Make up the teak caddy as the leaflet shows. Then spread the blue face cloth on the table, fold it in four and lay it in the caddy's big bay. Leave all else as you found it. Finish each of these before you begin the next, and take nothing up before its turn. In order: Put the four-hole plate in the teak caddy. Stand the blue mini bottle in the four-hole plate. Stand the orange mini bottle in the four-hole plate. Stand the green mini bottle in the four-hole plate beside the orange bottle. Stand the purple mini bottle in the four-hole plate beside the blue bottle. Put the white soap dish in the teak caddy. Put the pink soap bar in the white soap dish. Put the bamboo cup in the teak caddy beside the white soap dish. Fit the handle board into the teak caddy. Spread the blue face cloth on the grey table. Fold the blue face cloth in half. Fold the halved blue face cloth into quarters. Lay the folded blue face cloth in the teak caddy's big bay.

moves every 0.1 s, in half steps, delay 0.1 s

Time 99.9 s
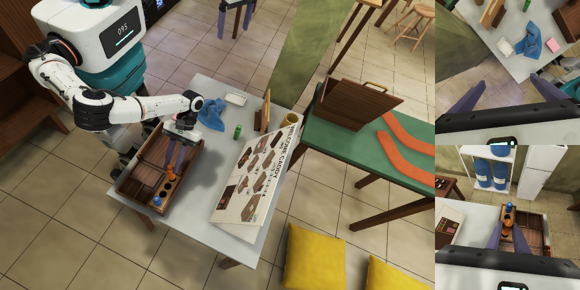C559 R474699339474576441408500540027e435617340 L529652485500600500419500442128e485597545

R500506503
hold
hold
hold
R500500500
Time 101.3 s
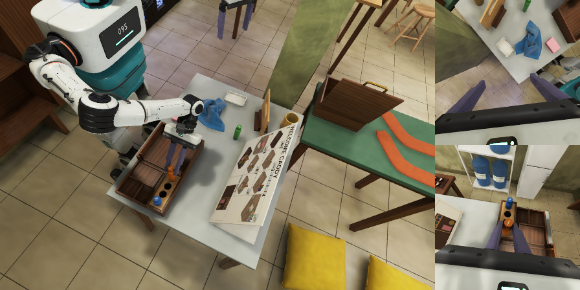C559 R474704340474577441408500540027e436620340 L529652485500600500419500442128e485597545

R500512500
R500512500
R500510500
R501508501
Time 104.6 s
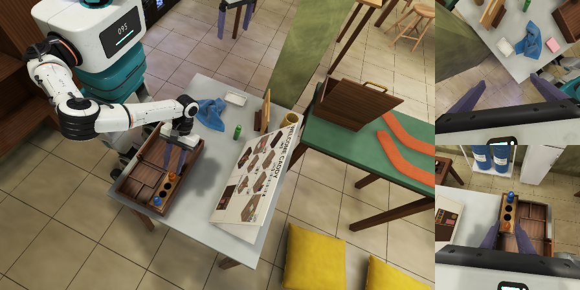C559 R474702342485593465408500540042e420617328 L529652485500600500419500442128e485597545

R505486512545500480500
R504488510535500484500
R504490507524500488500
R503494506514500495500
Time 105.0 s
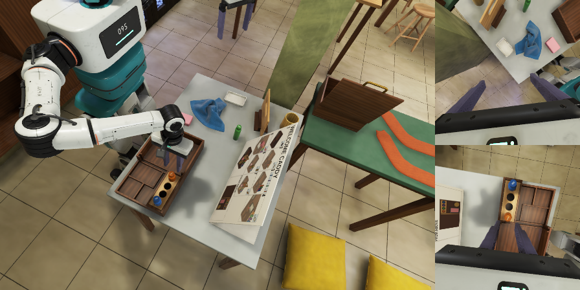C559 R476699344498600495408500540042e406620321 L529652485500600500419500442128e485597545

hold
R500500500501500499500
hold
hold
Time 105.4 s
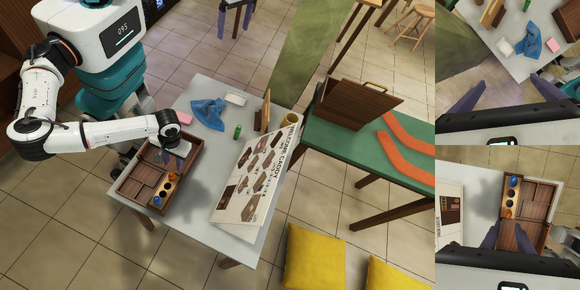C559 R476698345500600500408500540042e405620320 L529652485500600500419500442128e485597545

R500500500 B500500497
B500500486
B500500472
L500500497 B500500458
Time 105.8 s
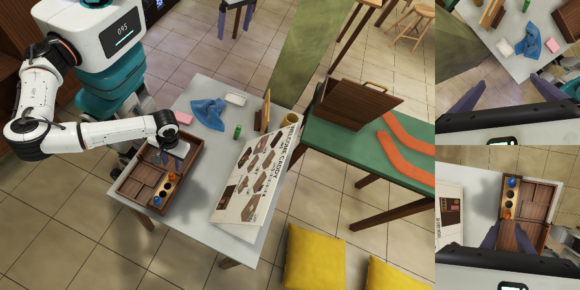C559 R473698342500600500410500543042e400620320 L530652482500600500417500444128e489597541

R497500497 B500500446
L500500497 B500500437
B500500431
B500500429
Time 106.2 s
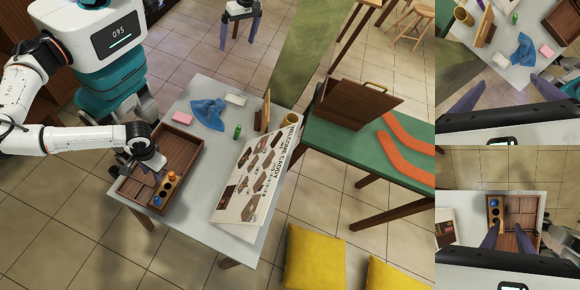C559 R452698330500600500418500558042e374620321 L532652457500600500409500459128e504597521

B500500431
B500500435
B500500442
B500500452
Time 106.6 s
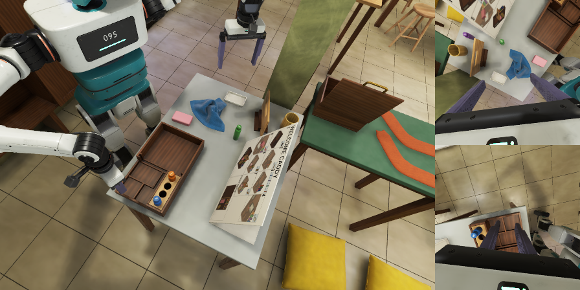C559 R425698321501600500432501573042e348620328 L530652428500600500402500479128e516597498

B500500465
B500500479
R501500501 L500500503
R504500502 L501500504
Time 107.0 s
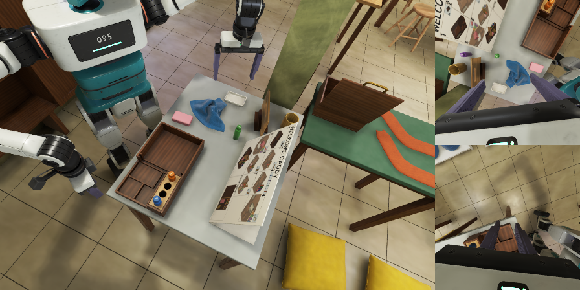C559 R412698318501600500439501579042e339620331 L527652415500600500401500488128e518597489

R503500500
hold
hold
R500500500 L507516493497500500460
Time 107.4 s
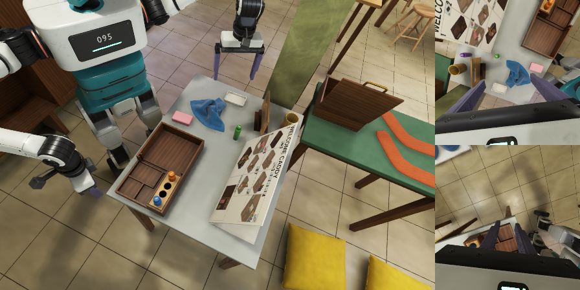C559 R413698318500600500439500579042e340620331 L527652416500600500401500488128e518597490

L516538485496500498460
L525562474493500498460
L534580466487500498500
L540594460482500498460
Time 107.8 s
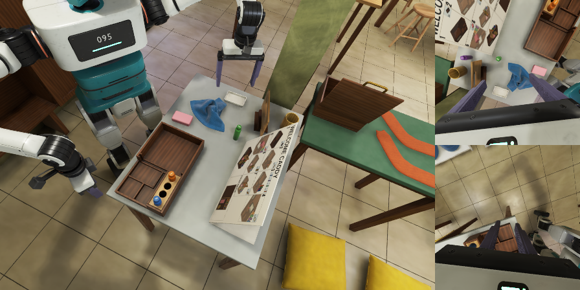C559 R413698318500600500439500579042e340620331 L532662412501600496401500488100e521602489

L543602458479498498470
L537604460479498498500
L531602466480500496500
L522592477483500497500
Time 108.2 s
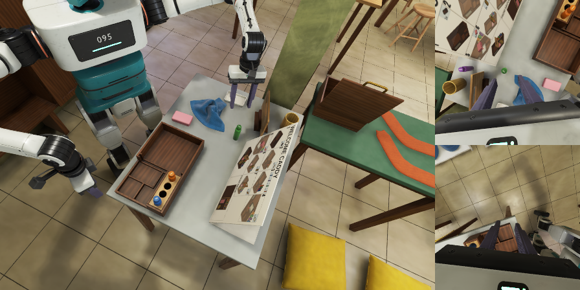C559 R413698318500600500439500579042e340620331 L539682404502599484401500487059e524610489

L513576488487500498500
L504556493493500498500
L500536497
L500518500
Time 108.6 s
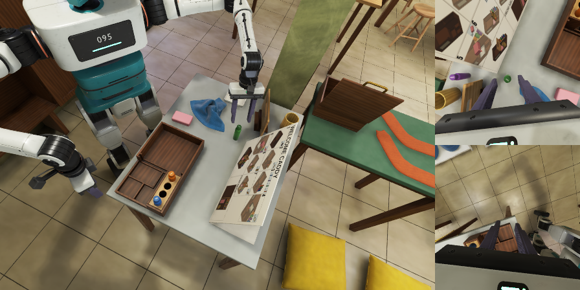C559 R413698318500600500439500579042e340620331 L542700401503597475401500487059e525618489

hold
L500500500
hold
hold
L501516501497500500500
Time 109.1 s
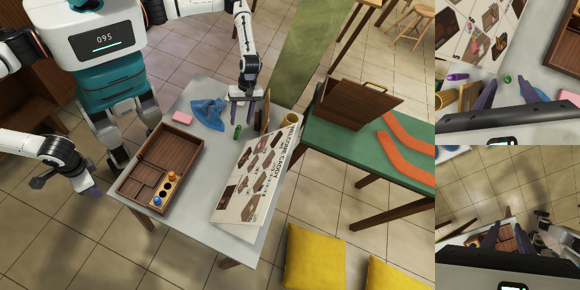C559 R413698318500600500439500579042e340620331 L542701401503597475401500487059e525618489

L503534503e503522503
L503548503
L503552500
L503546500
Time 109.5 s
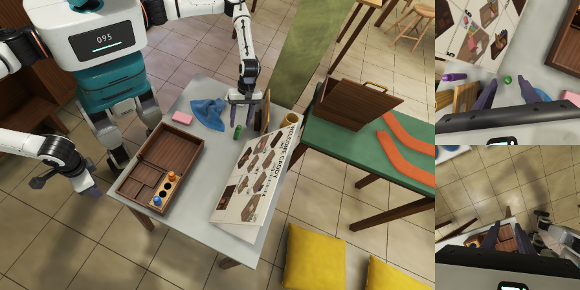C559 R413698318500600500439500579042e340620331 L543709401503596474401500487059e526623489

L501538501500498500500
L499528501
L500518500
L500510500
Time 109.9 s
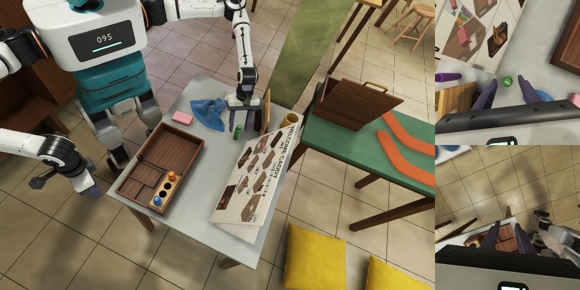C559 R413698318500600500439500579042e340620331 L543717401503596474401500487059e526625487

hold
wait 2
L500500500500500500463
hold
hold
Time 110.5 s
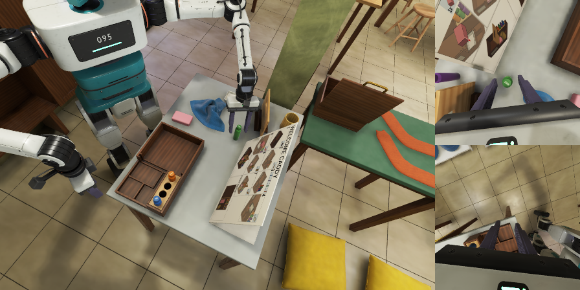C559 R413698318500600500439500579042e340620331 L543718401503596474401500487059e526625487

hold
hold
hold
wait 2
L500478500500502500500
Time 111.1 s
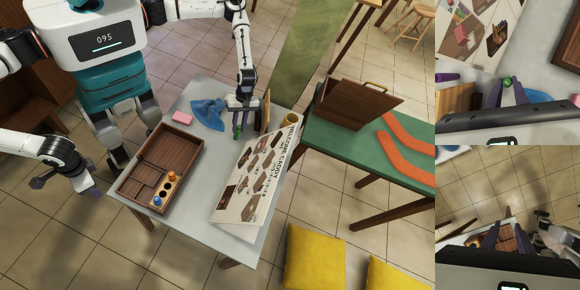C559 R413698318500600500439500579042e340620331 L543718401503596474401500487027e526625487

L497456497
L485434484500504500500
L469424469500508500500e498466486
L448432450500510500500
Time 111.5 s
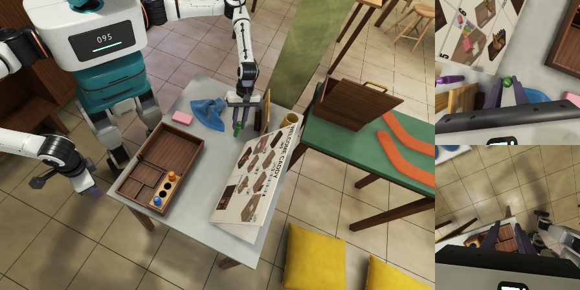C559 R413698318500600500439500579042e340620331 L540705398503596473400500490027e526621487

L432448435500510500500
L423460427500512500500
L421464424500514500500
L421466424501516501500e489474423
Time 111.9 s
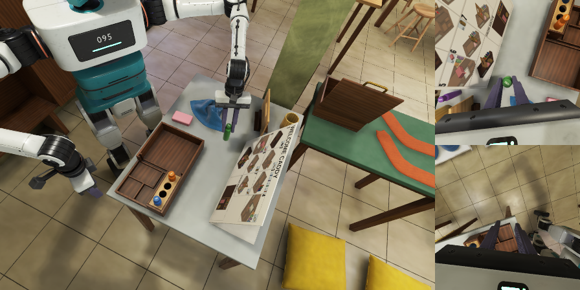C559 R413698318500600500439500579042e340620331 L523695382501597474400501499027e525615474

L419464422499516501500e483474420
L419464422499516501500e477476420
L421466424499516501500e473480421
L421464424500516500500
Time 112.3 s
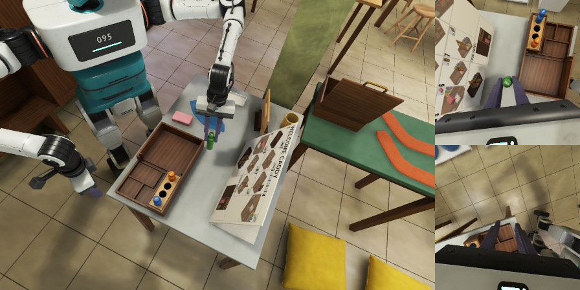C559 R413698318500600500439500579042e340620331 L505687365497597474401500512027e520610455

L421464424500516500500
L421464424497516500500
L421466424497516500500e452488425
L422466425500516500500e442488423
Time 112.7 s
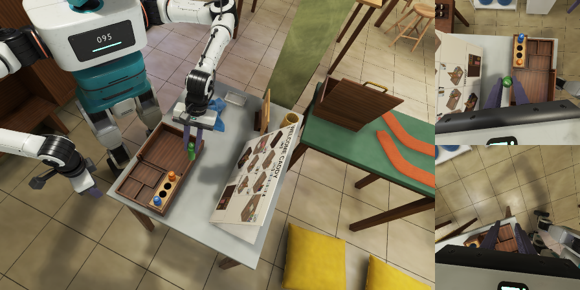C559 R413698318500600500439500579042e340620331 L490680350494597475403500523027e514608442

L423470427499514501500e439496426
L433494437497512500500e447506440
L447518449497510500500
L464552465499508501500
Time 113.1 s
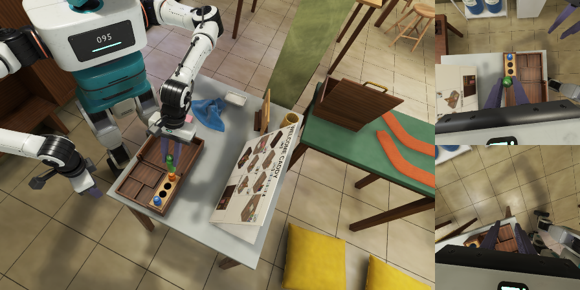C559 R413698318500600500439500579042e340620331 L474677335491597475406500533027e500607426

L481580480500508500500
L495588491499508499500
L499580499497506500500e504536493
L500562503
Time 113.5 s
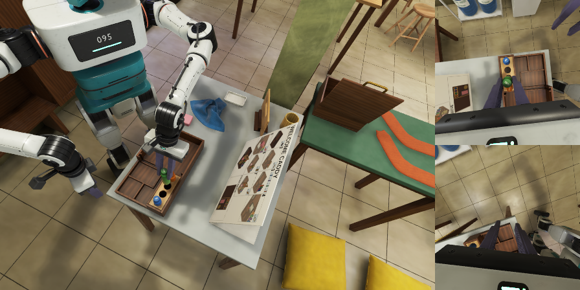C559 R413698318500600500439500579042e340620331 L470695331490596476408500539027e497619419

L500540500500502500500
L500520500
L500504500
hold
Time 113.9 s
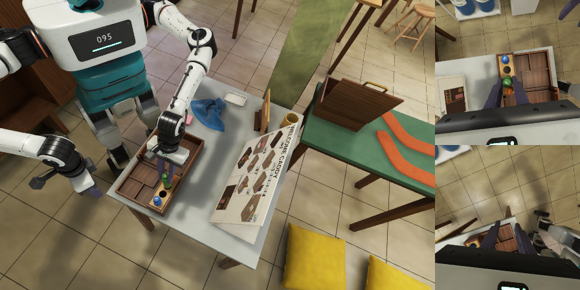C559 R413698318500600500439500579042e340620331 L470701331489596476408500540027e497621419

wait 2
L500500500
L500504500
L499508501
L499510501
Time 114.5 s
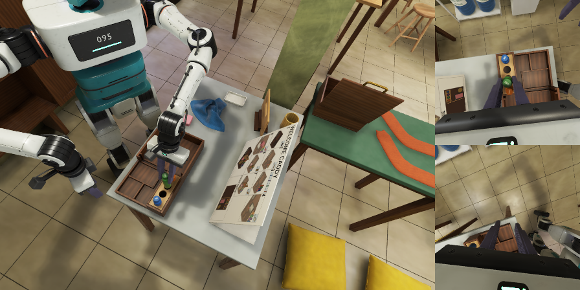C559 R413698318500600500439500579042e340620331 L470702331489596476408500540027e497622419

L500512500
L500512500
L500510500
L500508500
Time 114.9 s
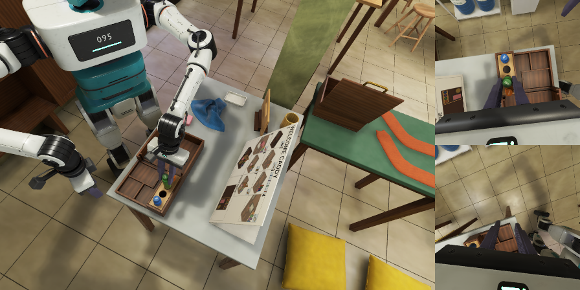C559 R413698318500600500439500579042e340620331 L470704331489596476408500540027e497623418

L500510500
L500510500
L500510500
L500510500
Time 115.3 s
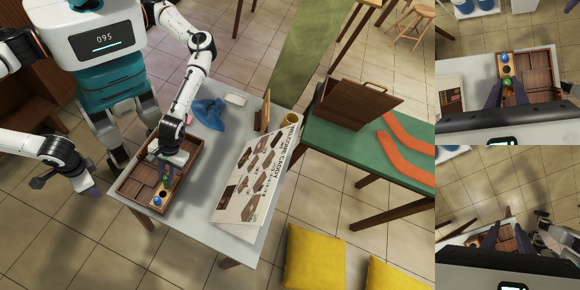C559 R413698318500600500439500579042e340620331 L470707331489596476408500540027e497625418

L500512500
L500510500
L500510500
L500510500
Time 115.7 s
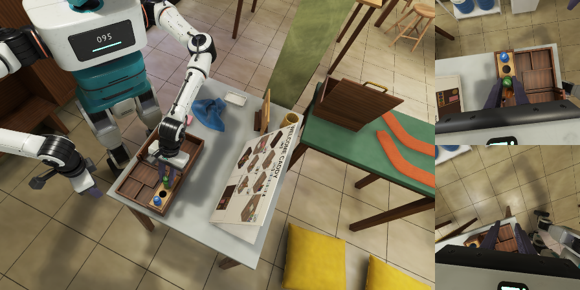C559 R413698318500600500439500579042e340620331 L470709331489596476408500540027e497626418

L500510500
L500510500
L500510500
L500510500
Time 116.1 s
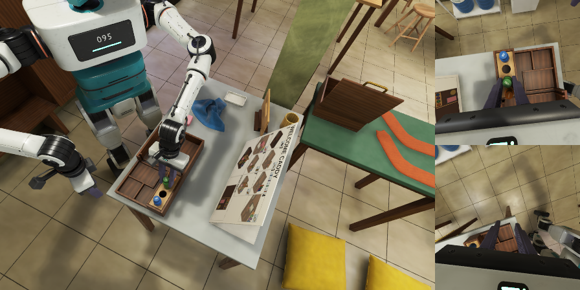C559 R413698318500600500439500579042e340620331 L470711331489596476408500540027e497627418

L500510500
L500510500
L500510500
L500512500e496502496
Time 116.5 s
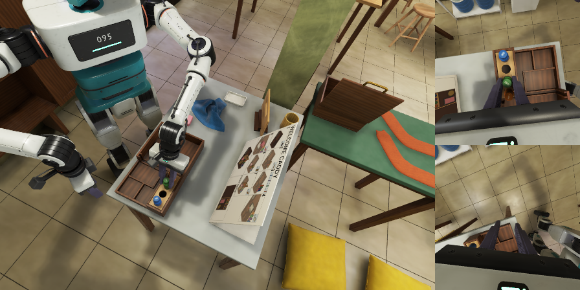C559 R413698318500600500439500579042e340620331 L470714331489596476408500540027e496629418

L501512501e497500497
L500510500
L500508500
hold
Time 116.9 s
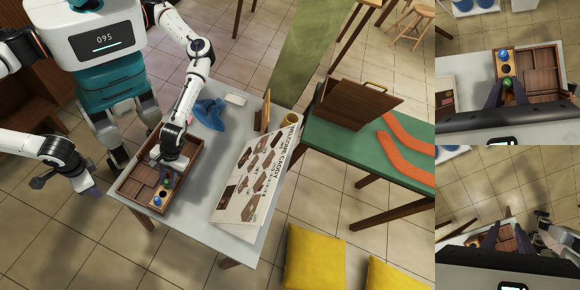C559 R413698318500600500439500579042e340620331 L470716331489596476408500540027e496629417

L499502501
hold
hold
L500500500500500500533
hold
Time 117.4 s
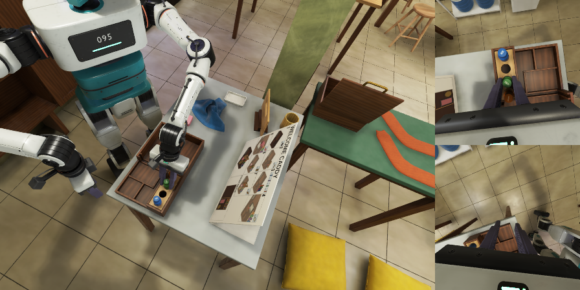C559 R413698318500600500439500579042e340620331 L470716332490596476408500540027e496629417

hold
hold
hold
hold
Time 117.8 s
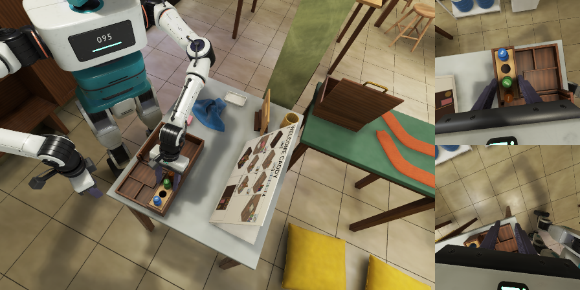C559 R413698318500600500439500579042e340620331 L470716332490596476408500540060e496629417

L500498500
L500480500
L500458500
L503432500500496500500
L507416504500494500500e509452513
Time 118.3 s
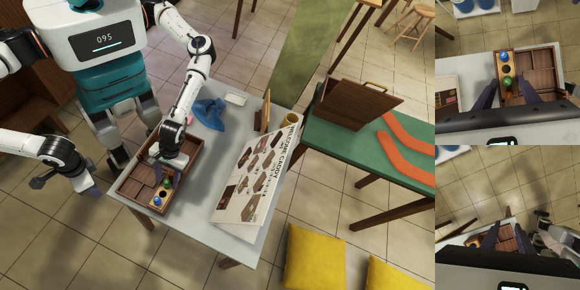C559 R413698318500600500439500579042e340620331 L470710332490596476408500539060e497627418

L523418516499490501500e522446526
L541434530499484501500
L566460548499478501500
L586480560497474503500
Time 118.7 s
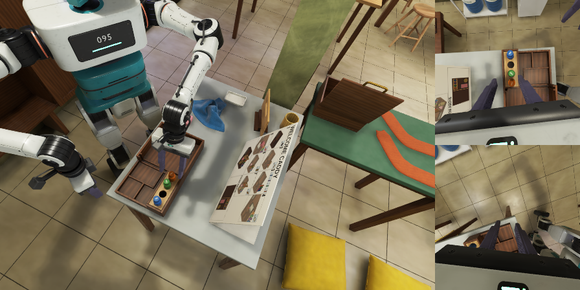C559 R413698318500600500439500579042e340620331 L479693338493596473404500527060e505615427

L598490570497470503500e559476584
L601494573496468501500
L601496573497466500500
L602496572497462500500
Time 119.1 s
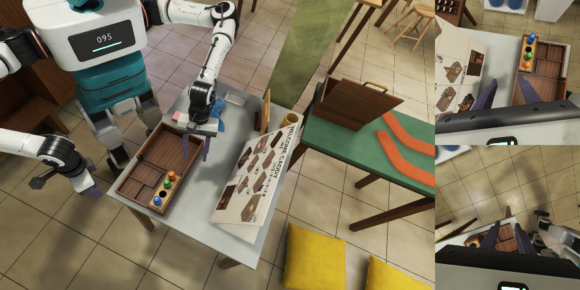C559 R413698318500600500439500579042e340620331 L498691352498595468400500506060e515611442

L604494573496460498500e531490589
L604496573496458498500e523490583
L604494573496458498500e518498581
L604494573496458498500e514502580
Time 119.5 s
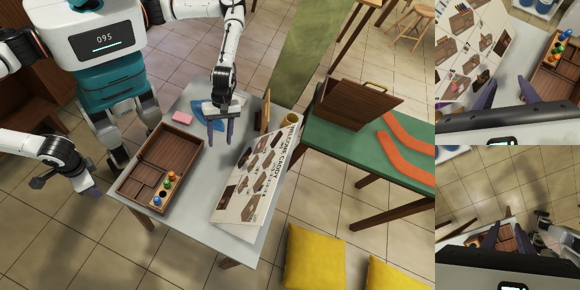C559 R413698318500600500439500579042e340620331 L524690370510593466404500471060e523610466

L605496574494458497500e509502574
L603496576496458496500
L602494574496458496500
L604494573496458496500e504526557
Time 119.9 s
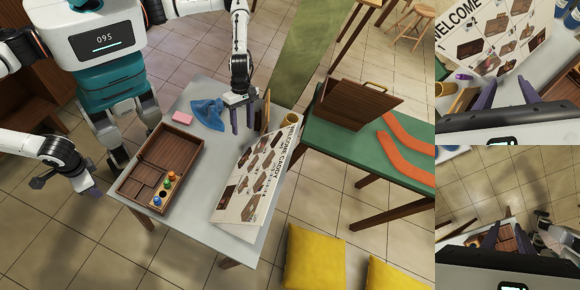C559 R413698318500600500439500579042e340620331 L547689387523592467418500442060e525612482

L608494572497460497500
L609494570497462497500
L611494561497464494500
L609496546497466494500
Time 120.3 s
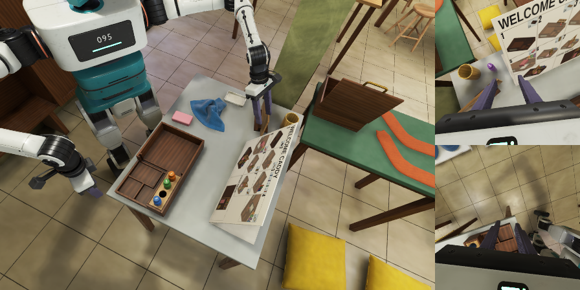C559 R413698318500600500439500579042e340620331 L571688402534590473439499421060e525617491

L598496520499472496500e504496469
L579498494500480497500e503492451
L555506474500486497500e504496439
L534518466500488497500
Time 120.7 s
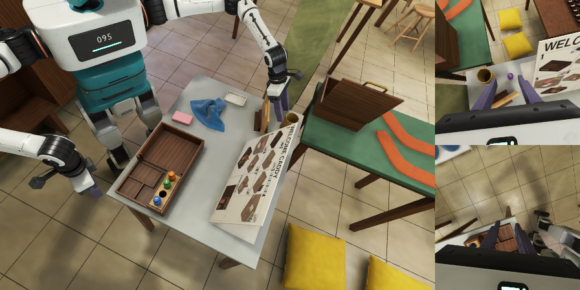C559 R413698318500600500439501579042e340620331 L589688403540589479453500412060e526617481

L518540472499488496500
L509558483499488496500
L504554493500492497500
L500538497499496499500
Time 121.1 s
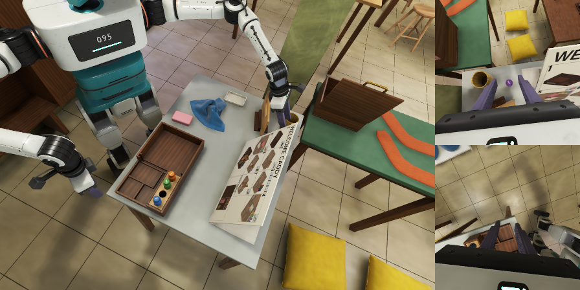C559 R413698318500600500439500579042e340620331 L592698398543588482461500408060e526621473

L500518500
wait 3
L500500500
hold
hold
L500518500
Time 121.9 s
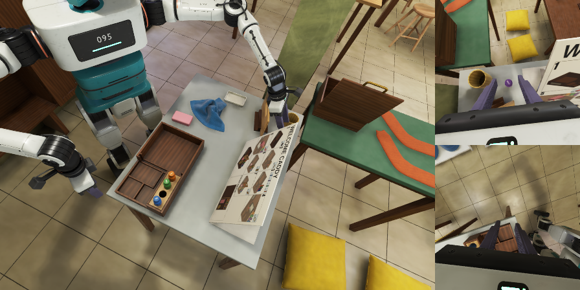C559 R413698318500600500439500579042e340620331 L592701398544588482461500408060e526622473

L500536500
L500548500
L501552499e499514484
L499546499e501514483
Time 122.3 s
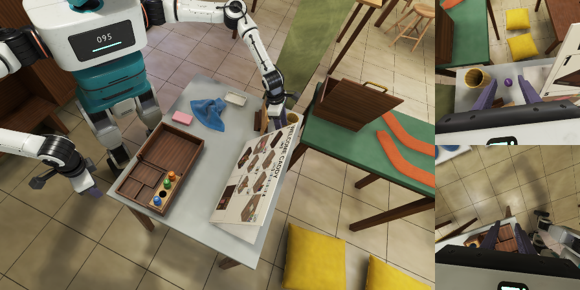C559 R413698318500600500439500579042e340620331 L592709399543588482461500408060e526625471

L499536499
L501528501
L501520501501500501500
L499510499
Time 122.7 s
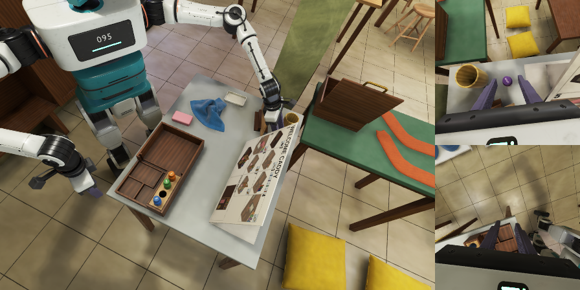C559 R413698318500600500439500579042e340620331 L592717398543588482461500408060e526628469

L499504499500500500500
hold
hold
L500498500500500500463
L500498500
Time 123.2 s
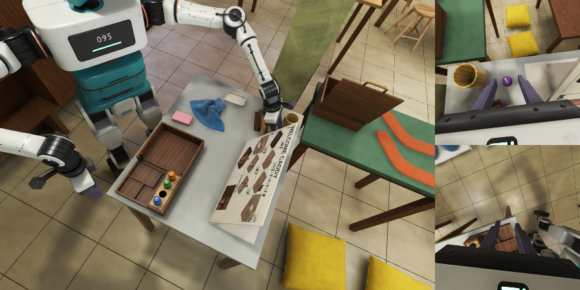C559 R413698318500600500439500579042e340620331 L592717398543588482462500408060e526628469

hold
hold
hold
hold
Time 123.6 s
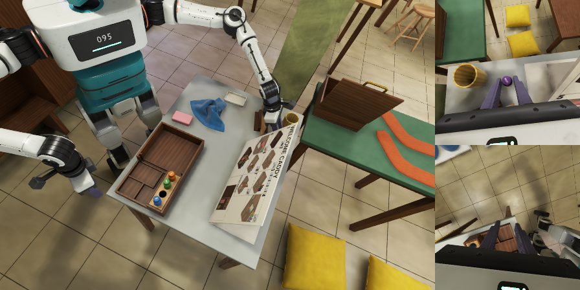C559 R413698318500600500439500579042e340620331 L592717398543588482462500408027e526628469

hold
L500500500500500500495
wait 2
L500480500
L500456500500502500500
L499428499500508500500
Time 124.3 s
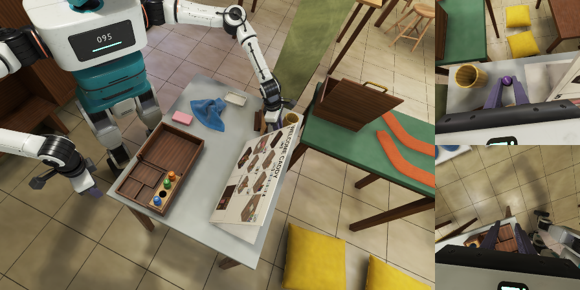C559 R413698318500600500439500579042e340620331 L592713398543588482461500408027e526627470

L499408499500512500500
L499396499500516500500e498458527
L499392499500518500500e496458523
L499388499500520500500e495462521
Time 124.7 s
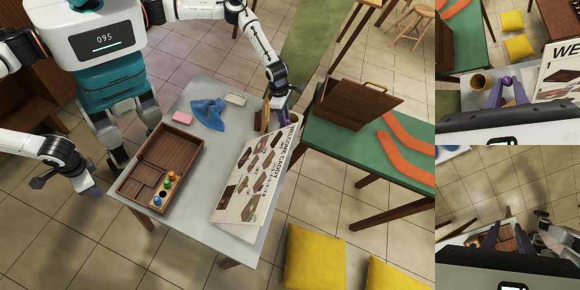C559 R413698318500600500439500579042e340620331 L592690398541588477450500413027e526618477

L497388497500520500500
L496390496500522500500
L490398493501522501500
L477416484500520500500
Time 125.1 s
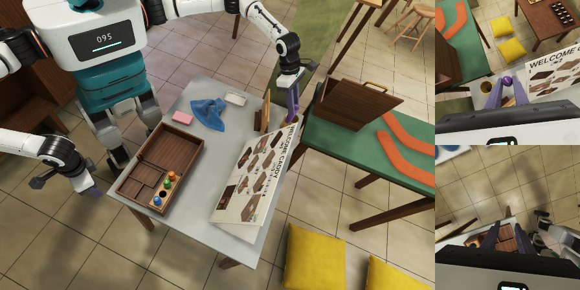C559 R413698318500600500439500579042e340620331 L591666397536589470437500423027e524612479

L457438472500520500500
L434468458500522500500e494480500
L417494446500524500500e496486498
L409510443500528500500e499496496
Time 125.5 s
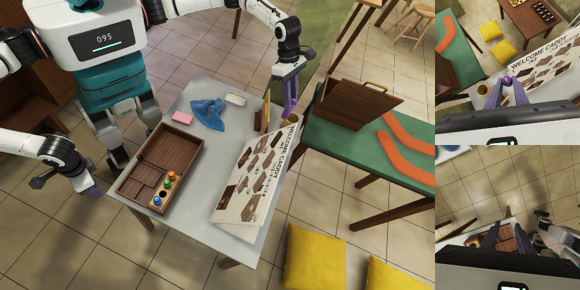C559 R413698318500600500439500579042e340620331 L579658390532588465426500433027e524608479

L404518441500530500500e500500492
L402520441500530500500e501500483
L400518440499530501500e499498479
L402518441500530503500e498498472
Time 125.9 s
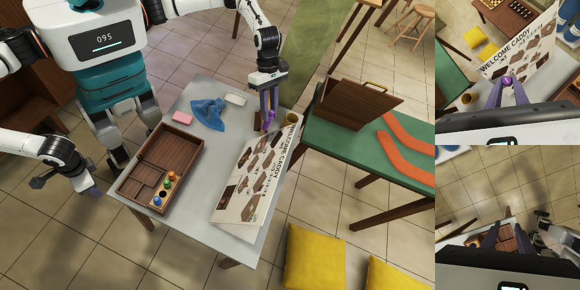C559 R413698318500600500439500579042e340620331 L558662377524588460413501451027e523607477

L403518440500530500500e497500467
L402518441500530500500e496500463
L402518441499530501500e494500459
L402518441499530501500e493500454
